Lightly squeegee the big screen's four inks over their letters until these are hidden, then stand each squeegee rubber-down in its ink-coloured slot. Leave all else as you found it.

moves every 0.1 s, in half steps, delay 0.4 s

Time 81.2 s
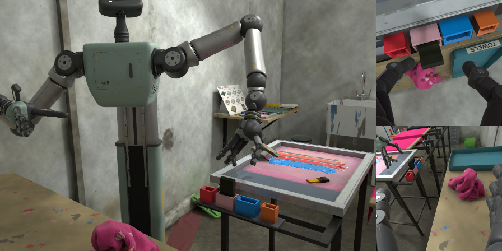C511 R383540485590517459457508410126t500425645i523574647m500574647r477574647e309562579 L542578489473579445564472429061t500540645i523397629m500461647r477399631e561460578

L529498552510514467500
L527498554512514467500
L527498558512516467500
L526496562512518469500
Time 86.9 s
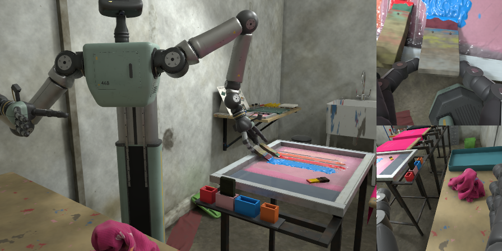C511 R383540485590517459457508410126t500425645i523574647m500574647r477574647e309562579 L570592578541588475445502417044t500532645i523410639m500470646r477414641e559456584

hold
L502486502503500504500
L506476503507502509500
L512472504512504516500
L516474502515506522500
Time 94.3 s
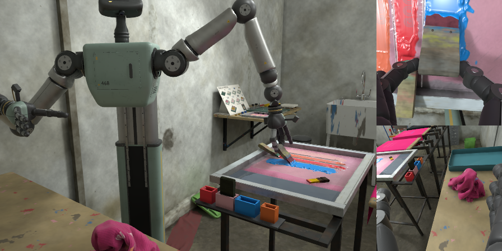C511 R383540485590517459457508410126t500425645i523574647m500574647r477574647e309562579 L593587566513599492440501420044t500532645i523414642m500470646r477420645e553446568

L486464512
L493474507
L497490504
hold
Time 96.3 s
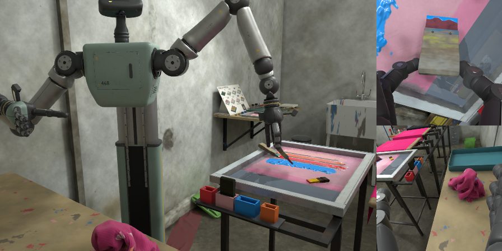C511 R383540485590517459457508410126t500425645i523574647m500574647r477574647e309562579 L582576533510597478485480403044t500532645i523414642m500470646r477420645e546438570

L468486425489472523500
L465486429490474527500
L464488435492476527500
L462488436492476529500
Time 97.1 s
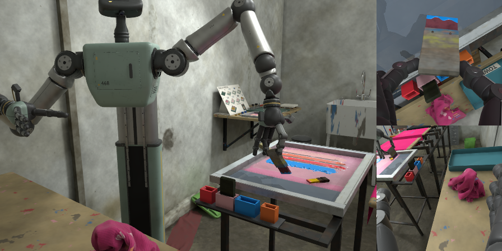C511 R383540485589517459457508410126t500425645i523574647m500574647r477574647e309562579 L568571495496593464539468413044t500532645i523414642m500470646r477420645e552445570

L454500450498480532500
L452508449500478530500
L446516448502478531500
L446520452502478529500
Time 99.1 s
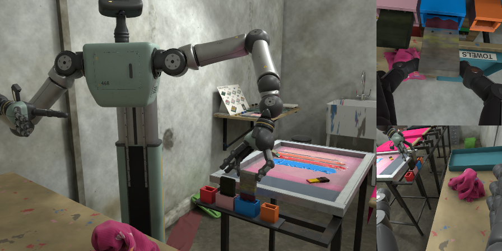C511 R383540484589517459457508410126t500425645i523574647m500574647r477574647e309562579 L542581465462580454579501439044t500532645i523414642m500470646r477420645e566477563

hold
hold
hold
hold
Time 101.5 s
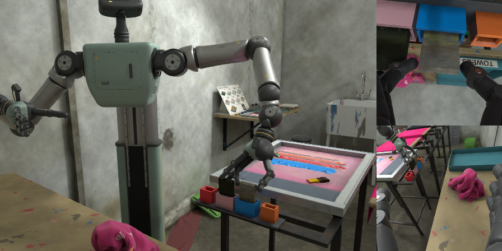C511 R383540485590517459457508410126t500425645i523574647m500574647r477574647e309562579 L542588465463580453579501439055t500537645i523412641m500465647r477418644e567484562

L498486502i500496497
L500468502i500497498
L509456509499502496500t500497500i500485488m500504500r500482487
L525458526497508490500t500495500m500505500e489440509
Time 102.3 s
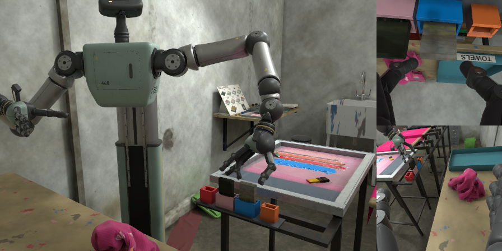C511 R383540484590517459457508410126t500425645i523574647m500574647r477574647e309562579 L543581466464581453578499438053t500536645i523407637m500466647r477407637e566479563

L547494559501516466500t500496500i500498498m500505499r500501500
L542496560503514466500t500500501m500497501r500500499
L538496562503514466500r500497497
L538496564504516466500t500501500r500496496
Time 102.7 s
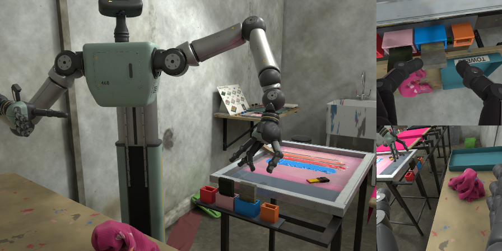C511 R383540485590517459457508410126t500425645i523574647m500574647r477574647e309562579 L555578477476586455568482429040t500531645i523400632m500473646r477397629e562464566

L536496565506516467500r500496496
L533498567507516465500r500496496
L531498569508518467500r500496496
L529498572510518469500r500496496e475468493
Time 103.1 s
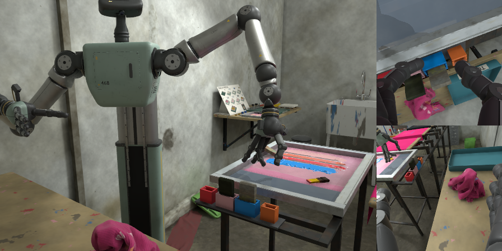C511 R383540484590517459457508410126t500425645i523574647m500574647r477574647e309562579 L564578490494591458552467421040t500530645i523401632m500472647r477401632e557454567

L528498578510520469500
L527500584512522469500
L525500586512524473500
L522502592511526477500r500496496
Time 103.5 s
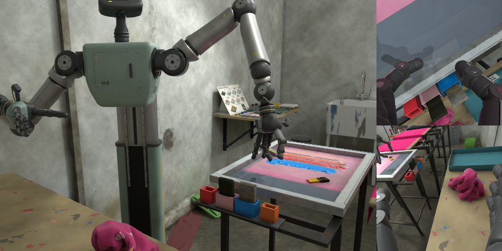C511 R383540485590517459457508410126t500425645i523574647m500574647r477574647e309562579 L572578505512592464533462414041t500530645i523401632m500471647r477401632e553446568

L519502597513528480500
L514502605513530480500
L511502610513530481500r500496496
L507502612514532486500
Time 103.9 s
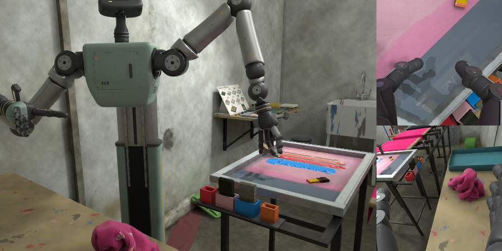C511 R383540484590517459457508410126t500425645i523574647m500574647r477574647e309562579 L578578523526591468509465407041t500530645i523401632m500471647r477401633e548441568

L503502613514532488500
L499502611512532487500r500496496
L493506612512532487500
L491508612514530488500
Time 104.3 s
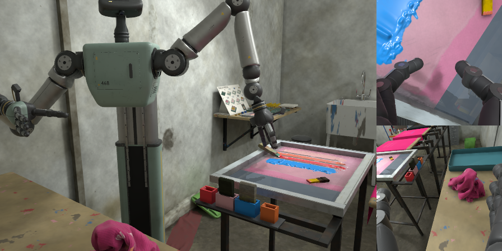C511 R383540485590517459457508410126t500425645i523574647m500574647r477574647e309562579 L581579542532590470487473405041t500530645i523401632m500471647r477401633e547439572

L489510610514528486500
L485510609514526486500r500496496
L483510597512522485500
L486506575510516487500
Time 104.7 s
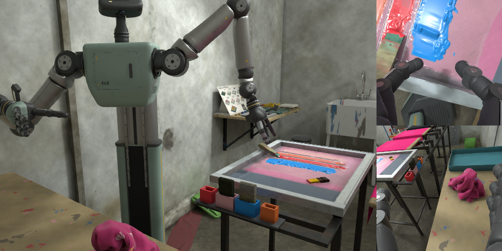C511 R383540485590517459457508410126t500425645i523574647m500574647r477574647e309562579 L581580569533590471460486410041t500530645i523401632m500471647r477402633e549440578

L489504549507510491500
L495502522r500494494
hold
Lr500496496
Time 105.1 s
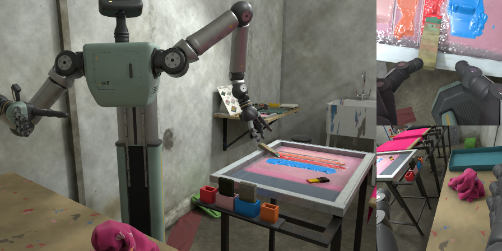C511 R383540485590517459457508410126t500425645i523574647m500574647r477574647e309562579 L578582590538589473443500418041t500530645i523401632m500471647r477402633e553447585

Lr500496496
hold
Lr500496496
L499500504
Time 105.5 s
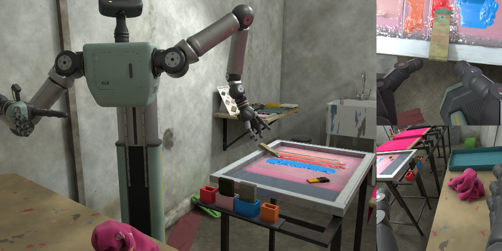C511 R383540485590517459457508410126t500425645i523574647m500574647r477574647e309562579 L577583595540588474441503419041t500530645i523401632m500471647r477401632e555450588

hold
L500500502
Lr500496496
hold
L500502502
L506514499
L511528495500502500500r500496496
L511532495
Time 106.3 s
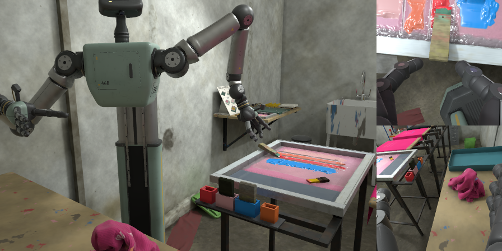C511 R383540485590517459457508410126t500425645i523574647m500574647r477574647e309562579 L577583595540588475441503419041t500530645i523401632m500471647r477402633e555450588

L508530497
L506526497
L504522497r500496496
L502512498
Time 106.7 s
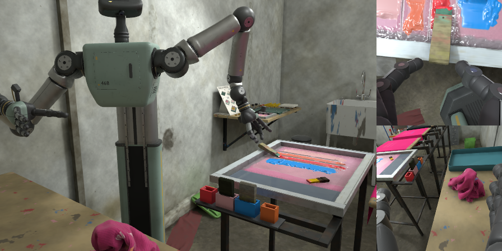C511 R382540485590517459457508410126t500425645i523574647m500574647r477574647e309562579 L578585594540588474441503419041t500530645i523401632m500471647r477402633e557453588

L500504500i500496496
hold
Lt500498500i500497497m500502500r500495495
Lt500495500m500506500
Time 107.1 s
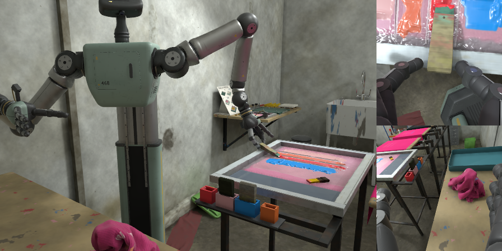C511 R383540485590517459457508410126t500425645i523574647m500574647r477574647e309562579 L581592593539588474440503420041t500530645i523401632m500471647r477402634e560458588

Lt500492500m500509500
Lt500495500m500505500
Lt500495500m500505500
Lt500499500m500501500
Lt500491497i500497498m500515495r500497497
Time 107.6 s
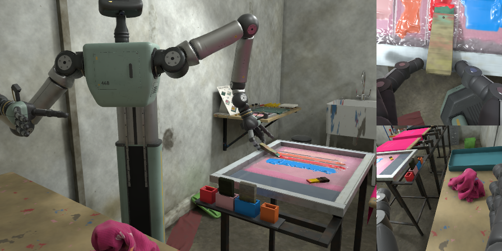C511 R383540485590517459457508410126t500425645i523574647m500574647r477574647e309562579 L581593593539588474440503420038t500529645i523401633m500473647r477402634e560459588

Lt500482493i500501500m500529487r500499500
Lt500475489i500504503m500537480r500503502
Li500506505m500535481r500505504
Li500506505m500535482r500506505
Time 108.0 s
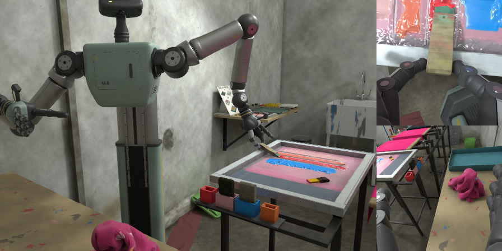C511 R383540485590517459457508410126t500425645i523574647m500574647r477574647e309562579 L581593593539588474440503420029t500524645i523402633m500478647r477402633e560459588

Lt500476490i500507505r500507505
Lm500536481r500505503
hold
L499488504502500502500i500504503r500504502
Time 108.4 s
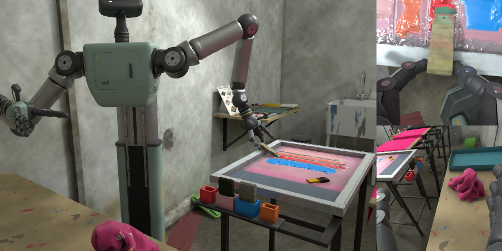C511 R383540485590517459457508410126t500425645i523574647m500574647r477574647e309562579 L581593593539588474440503420024t500523644i523403634m500481646r477404635e560459588

L499476506505500507500i500505503r500505503
L497468506511502512500i500504502r500506503
L496468503514502516500i500500499r500505503
L497476504512500516500i500501500r500504502
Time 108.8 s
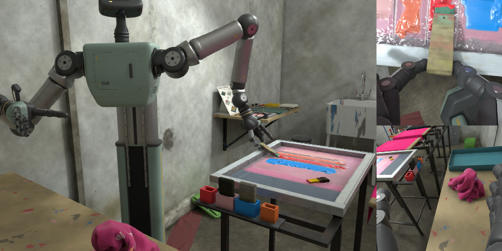C511 R383540485590517459457508410126t500425645i523574647m500574647r477574647e309562579 L581593593539588474440503420024t500523644i523411640m500481646r477412640e560459588

L499482504509500511500i500504502r500504502
L499490504505500507500i500506503r500502501
hold
Li500504502r500501500
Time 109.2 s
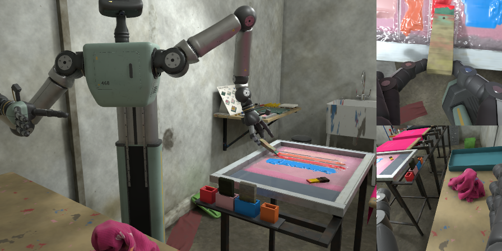C511 R383540485589517459457508410126t500425645i523574647m500574647r477574647e309562579 L580588594532593480439504421024t500523644i523415642m500481646r477417643e556450582

hold
L498502502
L498510502i500501500r500501500
L500520502498502500500
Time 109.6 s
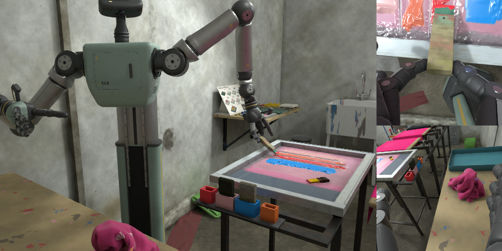C511 R383540484590517459457508410126t500425645i523574647m500574647r477574647e309562579 L580585594526595485439504421024t500523644i523419644m500481646r477420645e553447579

L504524501
L511520495
L522510485
L534502474
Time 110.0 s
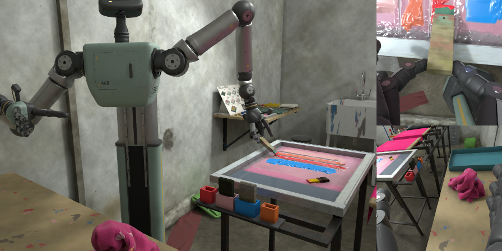C511 R383540484590517459457508410126t500425645i523574647m500574647r477574647e309562579 L580586594526595485439504421024t500523644i523422645m500481646r477421645e554448579

L538498471
L540498469
L543498467
L540500469
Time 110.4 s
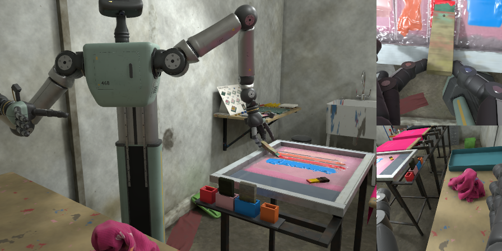C511 R383539485590517459457508410126t500425645i523574647m500574647r477574647e309562579 L583591592526595483439503421024t500523644i523422645m500481646r477422645e557451579

L538498471e500500498
L538498471e500502500
L540498469
L540500469
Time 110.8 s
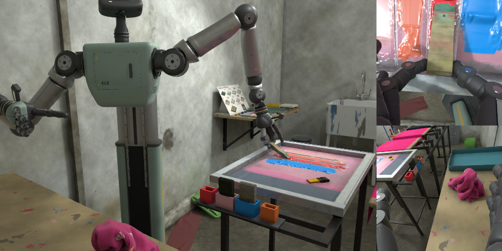C511 R383540484590517459457508410126t500425645i523574647m500574647r477574647e309562579 L592591585526595484439503421024t500523644i523422645m500481646r477422645e556451577

L540498469
L540498469
L540498469
L538498471
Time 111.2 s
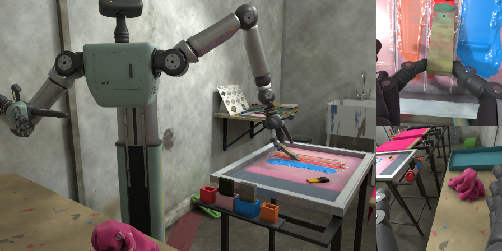C511 R383540485590517459457508410126t500425645i523574647m500574647r477574647e309562579 L601591578526595484439503421024t500523644i523422645m500481646r477422645e557452576

L538498469
L538498469
L540500469
L540498471
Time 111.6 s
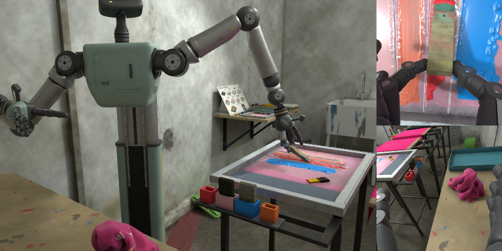C511 R383540484589517459457508410126t500425645i523574647m500574647r477574647e309562579 L609590572526595484439503421024t500523644i523422645m500481646r477422645e558454574

L534488474
L527478477
L520466485
L511462493
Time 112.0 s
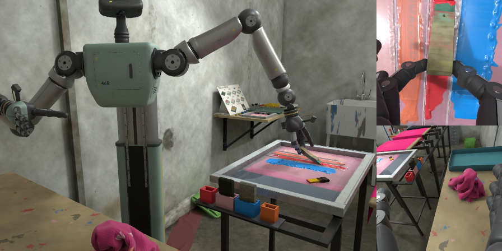C511 R383540485589517459457508410126t500425645i523574647m500574647r477574647e309562579 L619590564526595484439503421024t500523644i523422645m500481646r477422645e559457573

L504472499
hold
hold
hold
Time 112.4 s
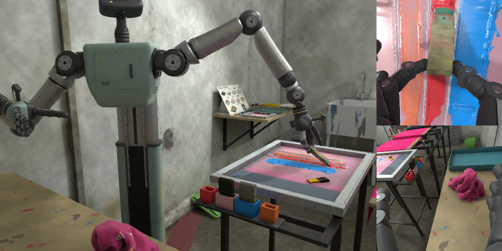C511 R383540484589517459457508410126t500425645i523574647m500574647r477574647e309562579 L625587559526595484439503421024t500523644i523422645m500481646r477422645e559457572

L490494487496494503500
L480488469493486507500
L466482449488478511500
L456480436486472512500
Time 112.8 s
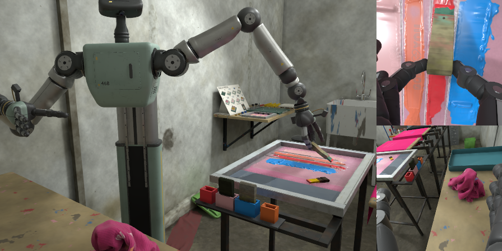C511 R383540485589517459457508410126t500425645i523574647m500574647r477574647e309562579 L626583558526595484439503421024t500523644i523422645m500481646r477422645e558455572

L448480433486468512500e488478513
L443482430485466510500
L440482434485466508500
L436484437485468510500
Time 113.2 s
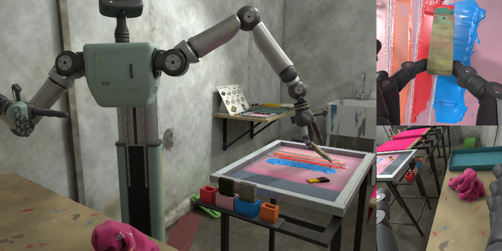C511 R383539485589517459457508410126t500425645i523574647m500574647r477574647e309562579 L624582553524595482444498417024t500523644i523422645m500481646r477422645e557453572

L432484436485468510500
L428484436485466510500
L427482442486468512500
L421482443486470516500
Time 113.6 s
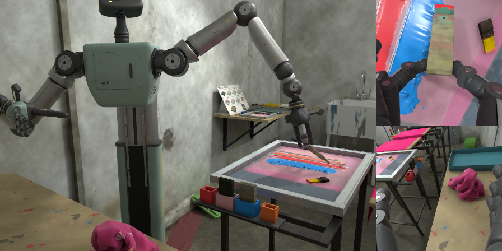C511 R383540485589517459457508410126t500425645i523574647m500574647r477574647e309562579 L611578536521595476470483406024t500523644i523422645m500481646r477422645e554448575

L420482449485472520500
L418482451485472522500
L421482455489476525500
L421482457490478529500
